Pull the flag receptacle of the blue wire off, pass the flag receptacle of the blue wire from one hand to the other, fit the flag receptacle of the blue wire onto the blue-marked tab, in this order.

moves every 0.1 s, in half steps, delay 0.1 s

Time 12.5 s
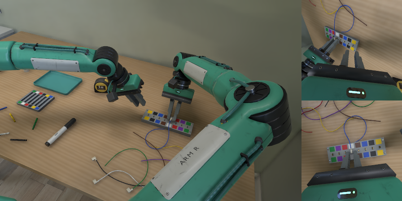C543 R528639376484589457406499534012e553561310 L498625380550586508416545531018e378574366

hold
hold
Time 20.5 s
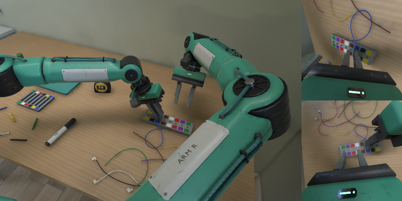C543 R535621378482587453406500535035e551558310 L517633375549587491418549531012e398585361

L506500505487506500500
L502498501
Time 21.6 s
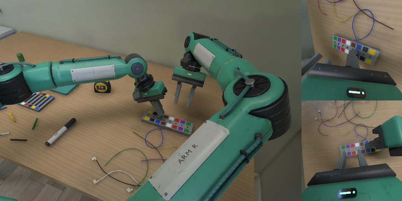C543 R535621377482587453406500535035e551557310 L519634377548586482420551530000e403590358

L497506497
L497506497
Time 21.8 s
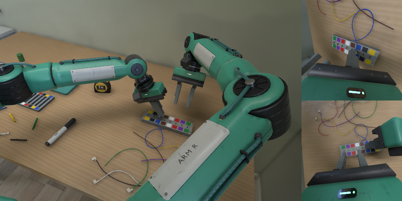C543 R535621377482587453406500535035e551558310 L519635377548586482420551530000e403590359

L496510498
L496510498
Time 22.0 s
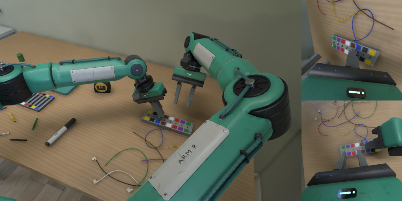C543 R535621377482587453406500535035e551557310 L519635376548586482420552530000e403590359

hold
L496510498499500502500
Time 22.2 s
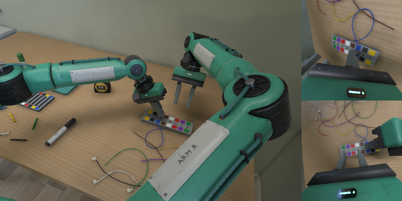C543 R535621377482587454406500535035e551558310 L519635376549585482420552530000e403591359

hold
hold
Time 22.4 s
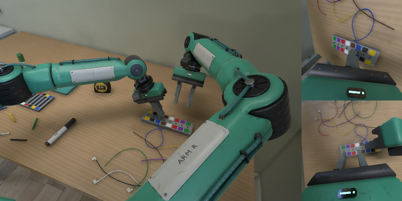C543 R535621377482587453406500535035e551558311 L519635376549585482420552530000e403591359

L496512498
L496516498
L494520499
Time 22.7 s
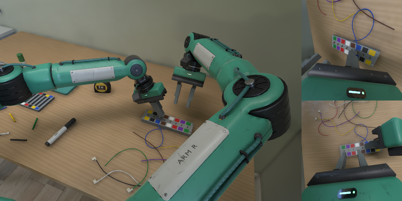C543 R535621377482587453406500535035e551558311 L519635376549585482420552530000e403591359

L494524499
hold
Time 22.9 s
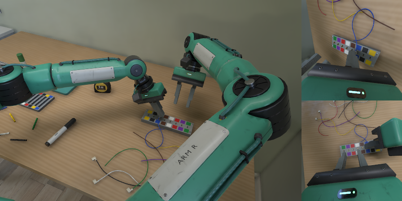C543 R535620377482587454406500535035e551558311 L519635376549585482420552530000e403591359

hold
hold
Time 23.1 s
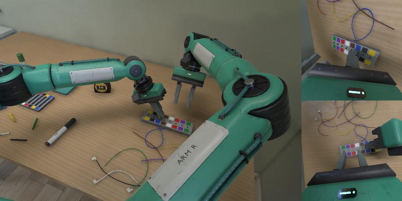C543 R535620377482587454406500535035e551558311 L519636376549585482421553530000e402591359

L496524500
L496528500
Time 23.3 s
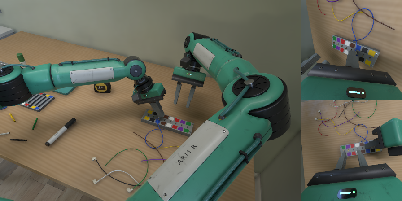C543 R535621377482587454406500535035e551558311 L519636376550585482421553530000e402591359

L496532498
L496532498
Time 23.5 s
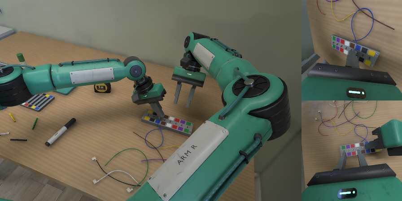C543 R535620377482587454406500535035e551558311 L519636377549585482421553530000e402592359

L496532498
L496534498
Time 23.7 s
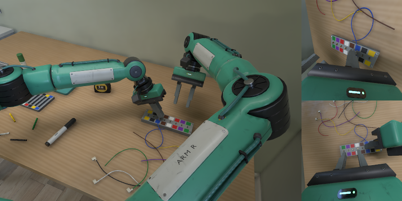C543 R534620377482587454406500535035e551558311 L519637377550585482421553530000e402592359

hold
hold
L496524498
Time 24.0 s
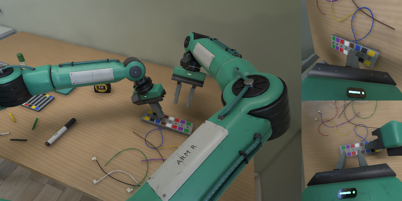C543 R534620377482587454406500535035e551558311 L519637377550585482421553530000e402592359

L496514498e510498498
L496502498e509494495
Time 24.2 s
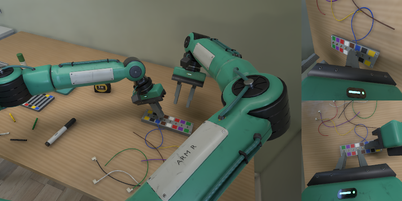C543 R535621377482587454406500535035e551558311 L519637377550585482421553530000e402592359

L495492497500500504510e504494495
L487490494e499494502
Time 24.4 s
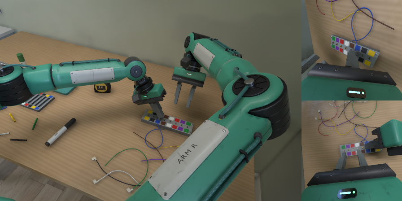C543 R535621378482587453406499535035e551558311 L519637377549585482420552530000e403591359

L478496490e488490508
L480500486501500503500e489494506
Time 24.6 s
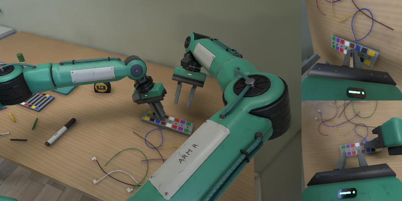C543 R535621378482587453406499535035e551557311 L518636376548586482420551530010e402590359

L486504487503500503500e497504503
L493510490e500508500
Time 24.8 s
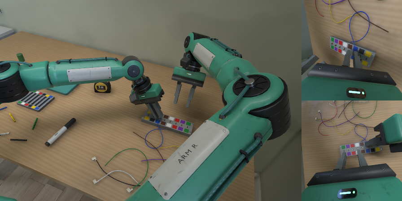C543 R534621378482587453406500535035e551558310 L516636375547586482419551530010e400589360

L499510493501500503500
L500510496
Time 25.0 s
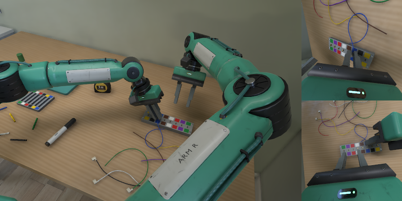C543 R535620378482587454406499535035e551557310 L515637374546587483419549531010e399589361

L501504498
hold
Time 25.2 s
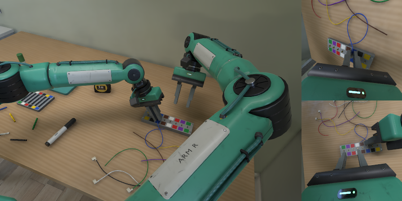C543 R535621377482587453406499535035e551557310 L516638374545587483418549531010e400590360

L499498497
L499498497500500500490
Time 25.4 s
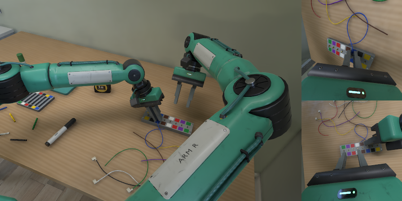C543 R535621377482587453406500535035e551557310 L516638374545587483418549531010e400590360

hold
hold
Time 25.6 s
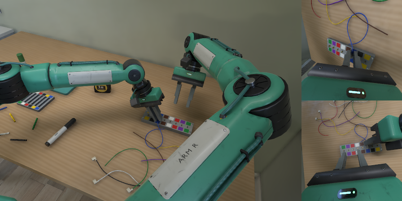C543 R535621377482587453406500535035e551557310 L516639374545588483418548531005e400590360

hold
hold
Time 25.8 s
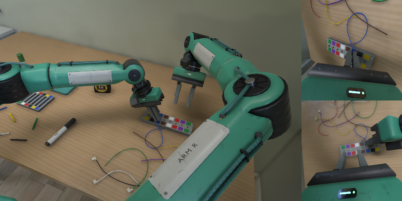C543 R535621378482587453406500535035e551557311 L516639374545588483418548531003e400590360

hold
L499496497
L499494497
L499492497
L499490497
hold
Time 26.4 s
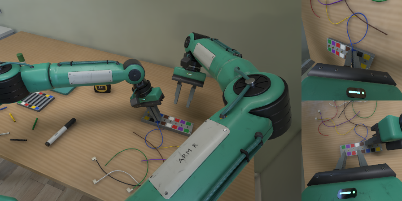C543 R535621378482587453406500535035e551557310 L516639374545588483418548531003e400590360

hold
L499492497
L499494497501500498510
L499494497501500498509
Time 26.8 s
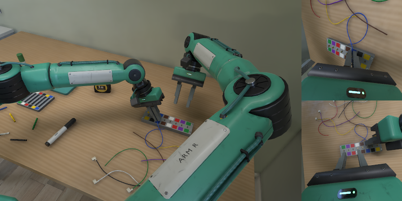C543 R535621378482587453406500535035e551557310 L516639374544588483418548531003e401590360

hold
hold
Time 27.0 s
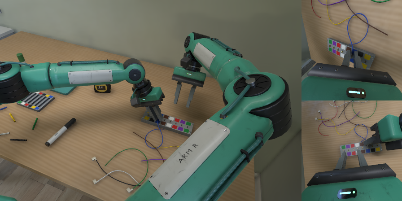C543 R535620377482587454406499535035e551557310 L516638374545588483418548531012e401590360

L496496500
L490484502
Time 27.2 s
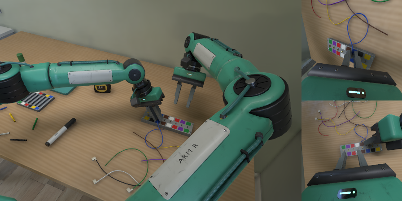C543 R535621377482587453406500535035e551557310 L516638374545588483418548531012e400590360

L480466504
L471448506
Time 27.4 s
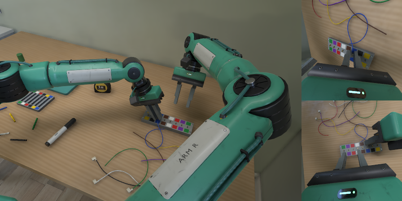C543 R535621378482587453406500535035e551557311 L515636374545588483418548531012e400589360

L464438512500500500523
L461434513e476464509
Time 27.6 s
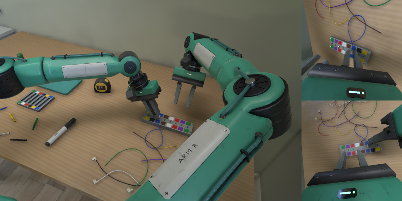C543 R535621378482587453406500535035e551557311 L512630375545588483418548531012e397587361

L461436513
L470448508
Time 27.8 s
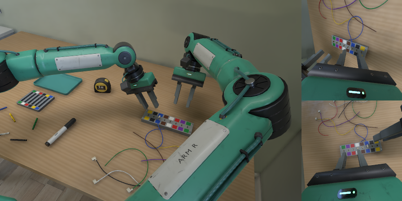C543 R535621378482587453406500535035e551557310 L507623377545588483418548531035e393583363

L478466505
L488484503
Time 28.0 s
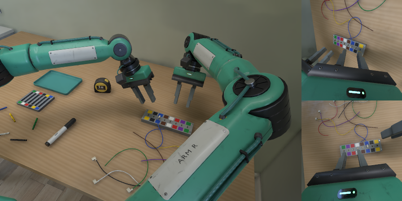C543 R535621377482587453406500535035e551557310 L505618378545588483418548531035e390580363

hold
hold
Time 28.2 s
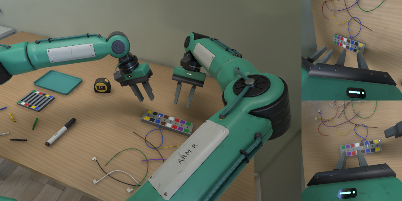C543 R535621377482587453406500535035e551557310 L504617378545588483418548531035e389579364

hold
hold
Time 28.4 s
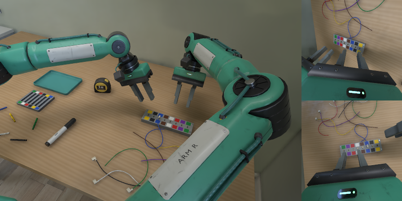C543 R535621378482587453406499535035e551557310 L504617378545588483418548531035e389579364

hold
hold
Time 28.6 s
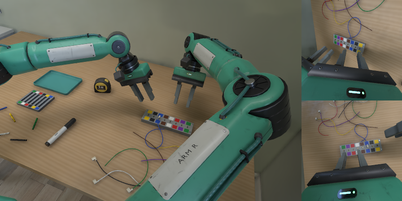C543 R535621377482587453406500535035e551557310 L504617378545588483418548531035e389579364

hold
hold
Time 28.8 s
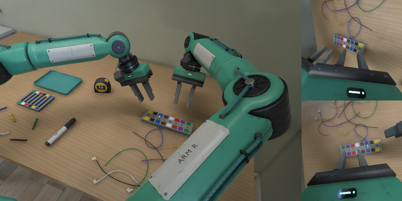C543 R535621377482587453406500535035e551557310 L504617378545588483418548531035e389579364

hold
